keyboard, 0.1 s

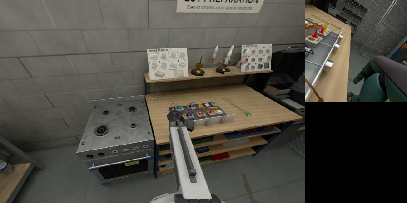R 292 722 572, 19 97 15, 98 -17 -13, 8, tips 15 29 122, 15 66 123, 6 37 87, -9 31 79, -18 32 70. Base. Camera 825, 0 61 79, 100 0 0

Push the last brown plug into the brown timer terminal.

> d1 f11 s1 k1
